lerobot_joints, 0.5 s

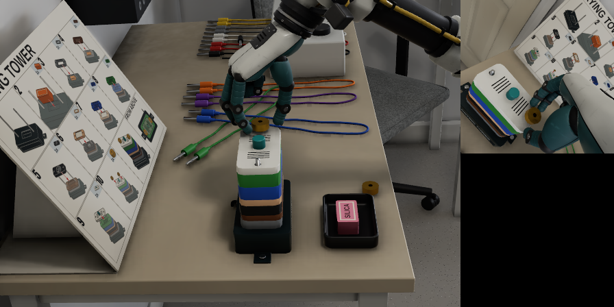R joints 29 22 93 28 -86 -8, 563 -342 999, 0 -1 -100, 98 19 0, 33, tips 15 23 124, 24 71 125, 6 71 125, -10 40 66, -21 39 59. Torso joints 424. Base. Camera 599 523 1441, 1 -87 -50, -100 3 -8
{"j1.pos": 29.4, "j2.pos": 21.9, "j3.pos": 93.3, "j4.pos": 27.8, "j5.pos": -85.6, "j6.pos": -8.5, "grip.pos": 34, "thumb_x.pos": 14.6, "thumb_y.pos": 22.8, "thumb_z.pos": 124.3, "index_x.pos": 23.9, "index_y.pos": 70.7, "index_z.pos": 125.4, "middle_x.pos": 6.0, "middle_y.pos": 70.5, "middle_z.pos": 125.3, "ring_x.pos": -9.9, "ring_y.pos": 39.9, "ring_z.pos": 66.0, "little_x.pos": -21.3, "little_y.pos": 39.4, "little_z.pos": 59.3, "t1.pos": 424.2, "forward.pos": 0.0, "left.pos": 0.0, "turn_left.pos": 0.0}

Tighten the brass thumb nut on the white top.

{"j1.pos": 42.3, "j2.pos": 26.7, "j3.pos": 73.1, "j4.pos": 55.8, "j5.pos": -97.6, "j6.pos": -55.9, "grip.pos": 20, "thumb_x.pos": 14.8, "thumb_y.pos": 31.5, "thumb_z.pos": 124.3, "index_x.pos": 23.9, "index_y.pos": 66.6, "index_z.pos": 125.6, "middle_x.pos": 6.0, "middle_y.pos": 64.9, "middle_z.pos": 125.4, "ring_x.pos": -9.9, "ring_y.pos": 39.9, "ring_z.pos": 66.0, "little_x.pos": -21.1, "little_y.pos": 39.5, "little_z.pos": 59.4, "t1.pos": 424.2, "forward.pos": -0.1, "left.pos": 0.0, "turn_left.pos": 0.0}
